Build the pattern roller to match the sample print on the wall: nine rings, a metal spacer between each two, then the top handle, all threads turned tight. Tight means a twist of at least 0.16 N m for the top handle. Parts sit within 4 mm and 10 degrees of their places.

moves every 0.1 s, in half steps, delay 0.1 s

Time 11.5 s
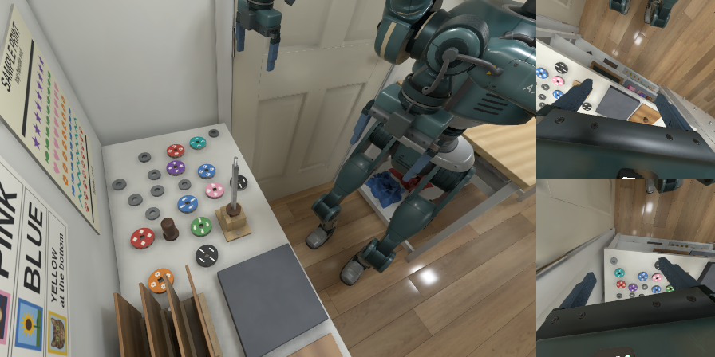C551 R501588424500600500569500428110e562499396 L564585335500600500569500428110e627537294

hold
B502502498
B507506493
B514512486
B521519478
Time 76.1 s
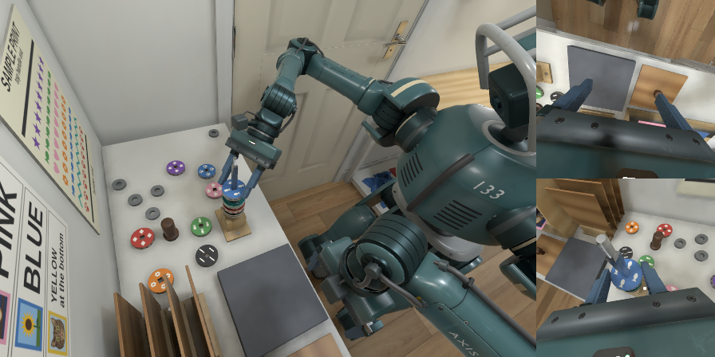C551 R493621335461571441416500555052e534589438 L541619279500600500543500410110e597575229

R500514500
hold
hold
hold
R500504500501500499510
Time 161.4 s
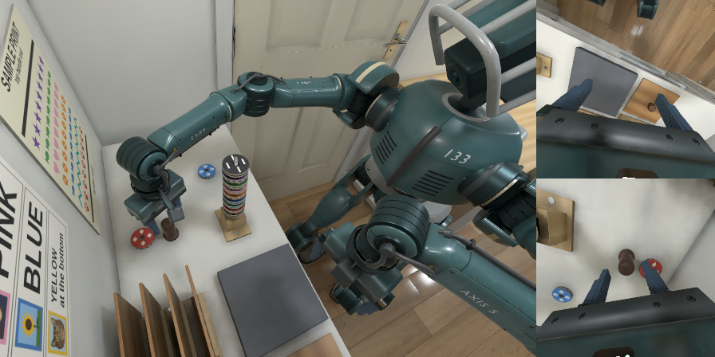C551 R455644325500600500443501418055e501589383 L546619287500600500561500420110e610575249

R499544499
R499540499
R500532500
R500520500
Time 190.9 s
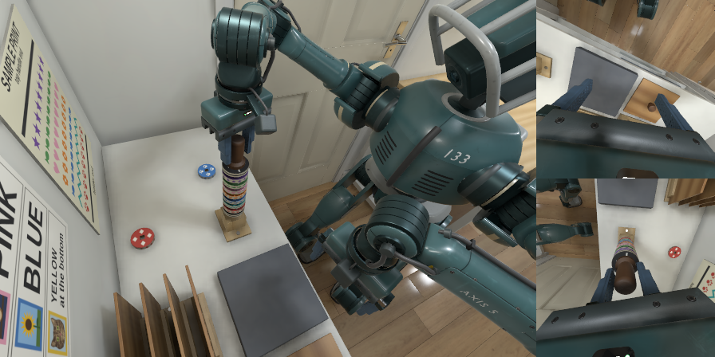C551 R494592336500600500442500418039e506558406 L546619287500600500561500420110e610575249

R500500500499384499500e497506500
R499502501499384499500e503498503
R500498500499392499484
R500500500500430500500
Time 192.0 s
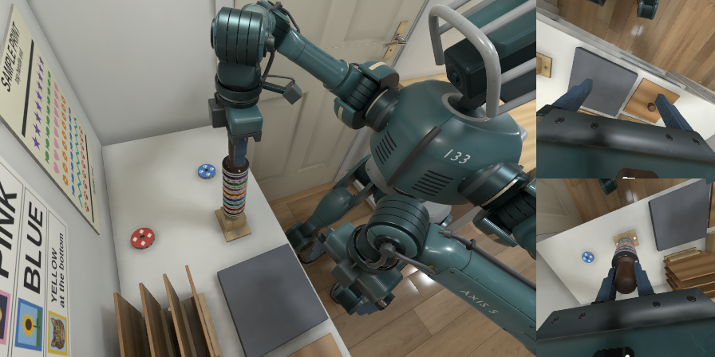C551 R494592336500600500533500405029e505559406 L546619287500600500561500420110e610575249

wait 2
R500502500500546500500
R500502500501592501500e508482503
R500502500501610501500
R500502500501610501500
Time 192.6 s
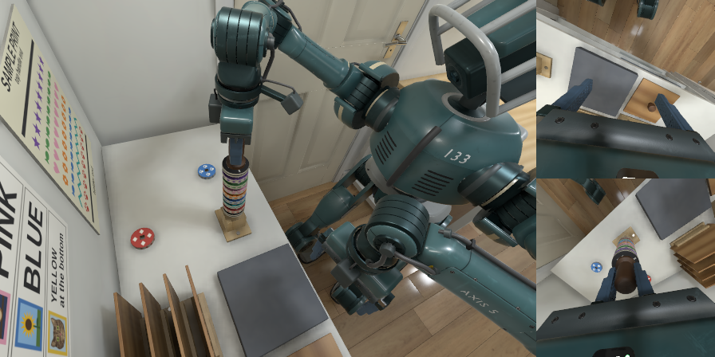C551 R494592336500600499481499402029e507557407 L546619287500600500561500420110e610575249

R499502501503610500500
R499502501503612500500e511480501
R500502500503612500500
R500502500503610500500
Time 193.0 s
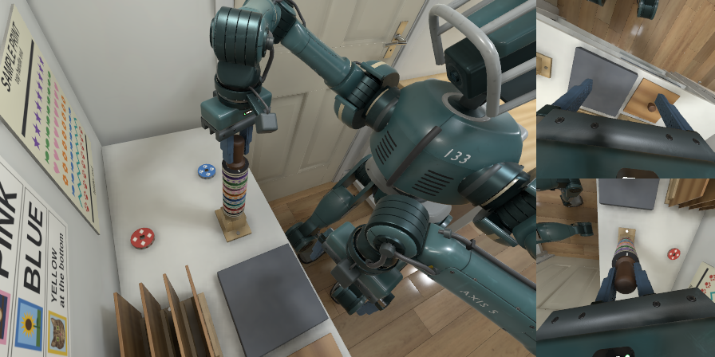C551 R494592336500600499411499455029e509553408 L546619287500600500561500420110e610575249

R500502500503612500500
R500502503503612500500e513480499
R501502501503612500500
R500502500503612500500
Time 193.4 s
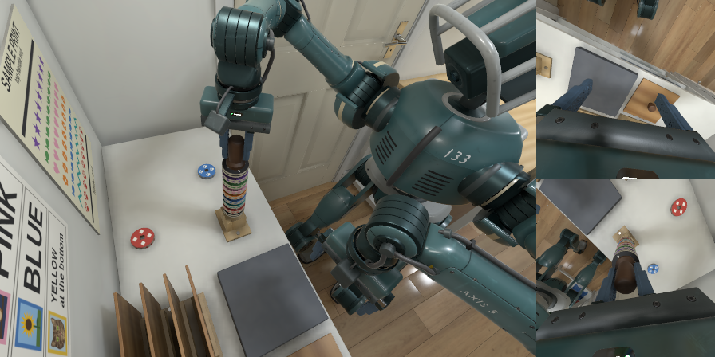C551 R494592336500600499403500525029e511550408 L546619287500600500561500420110e610575249

R500500500503612500500e514478495
R500500500503610500500
R501500501503592500500
R500500500501574501500
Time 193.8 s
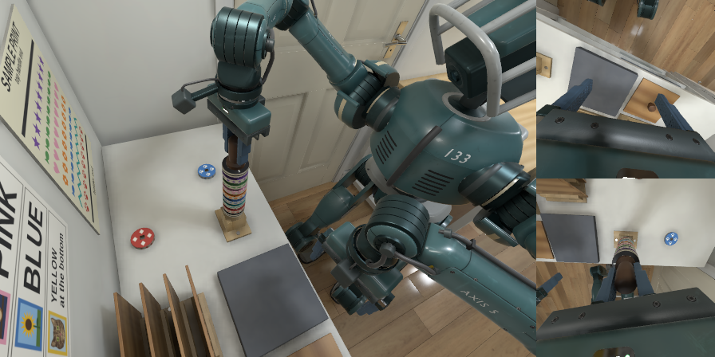C551 R494592336500600500453500588029e514546407 L546619287500600500561500420110e610575249

R500500500500568500500
R500500500501566499500e514484495
R500500500503564500500
R500500500501564501500
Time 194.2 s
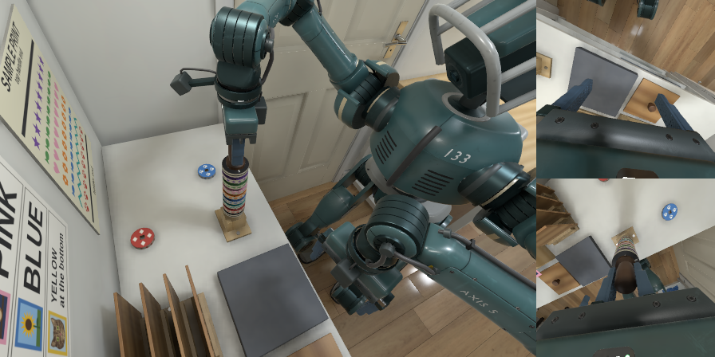C551 R494592336500600500499500600029e516543407 L546619287500600500561500420110e610575249

R500500500501566501500e504496499
R499500501500566500500
R499500501501566499500e501498499
R501500501503562500500e499500499
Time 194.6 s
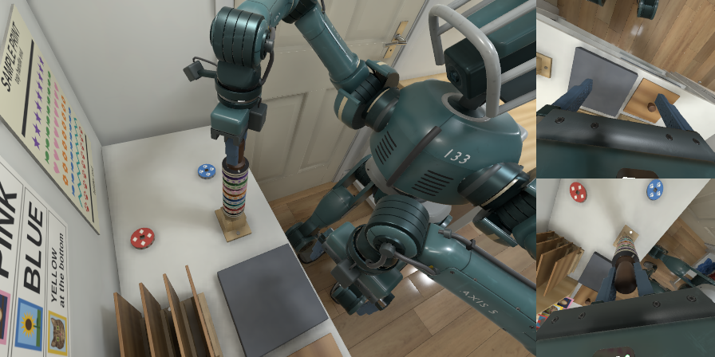C551 R494592336500600499540501592029e517542407 L546619287500600500561500420110e610575249

R500500500503540500500
hold
hold
hold
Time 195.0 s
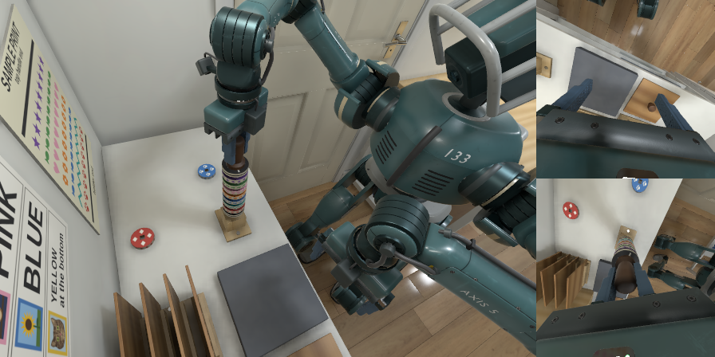C551 R494592336500600499555500584029e517542407 L546619287500600500561500420110e610575249

R500500500501502501531
hold
hold
R500500500501500499500
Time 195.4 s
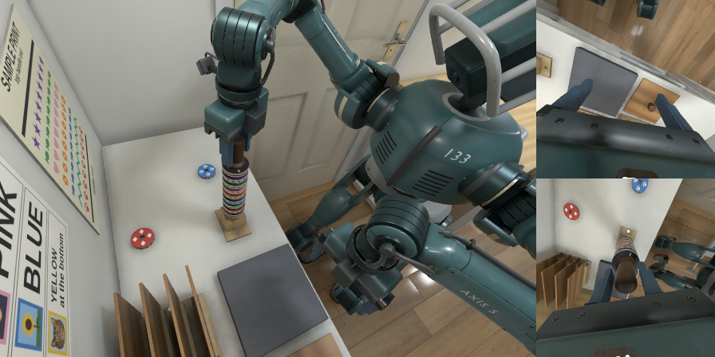C551 R494592336499600500556500583056e517542407 L546619287500600500561500420110e610575249

hold
hold
R500490500500500500520
R500474500
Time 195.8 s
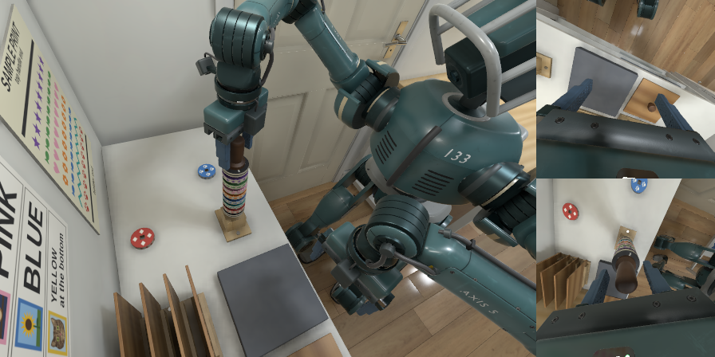C551 R494591336500600500556500583060e517542406 L546619287500600500561500420110e610575249

R501454501
R505438503
R518440514
R532456530
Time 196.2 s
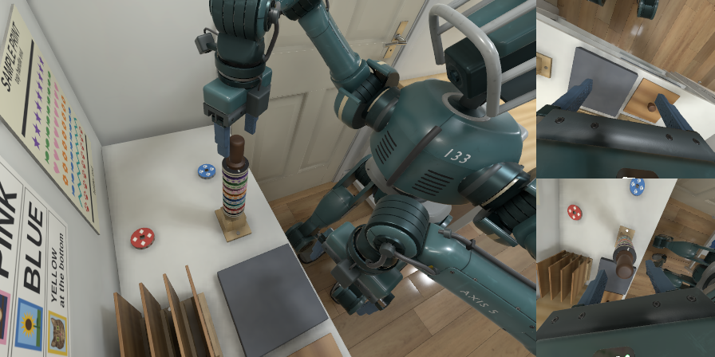C551 R496579338500600500556500583080e520539406 L546619287500600500561500420110e610575249

R548476548
R563486562
R570492567
R570496567e507512574
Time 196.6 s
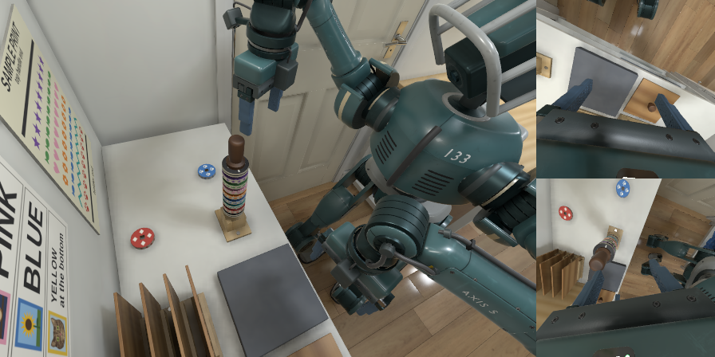C551 R508576349500600500556500583080e523537420 L546619287500600500561500420110e610575249

R559500558e502518560
R540500539
R524500521
R511500509
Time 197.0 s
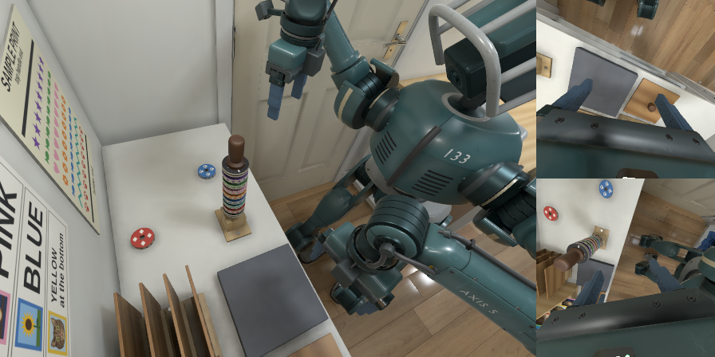C551 R517576358500600500556500583080e524540430 L546619287500600500561500420110e610575249

hold
hold
hold
hold
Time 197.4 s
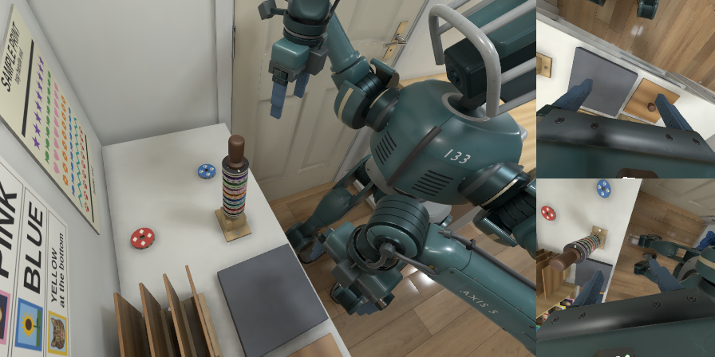C551 R517576358500600500556500583080e524540430 L546619287500600500561500420110e610575249

hold
hold
hold
hold
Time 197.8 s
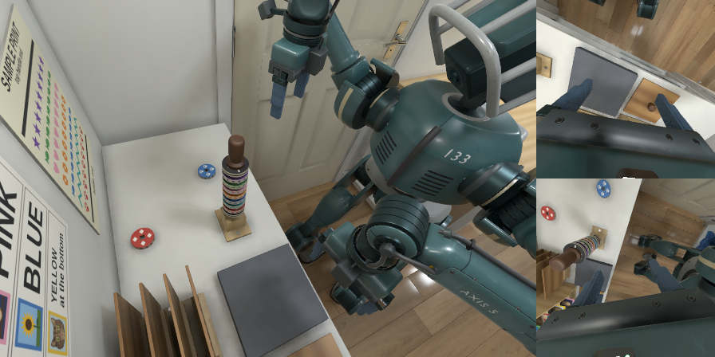C551 R517576358500600500556500583080e524540430 L546619287500600500561500420110e610575249

done
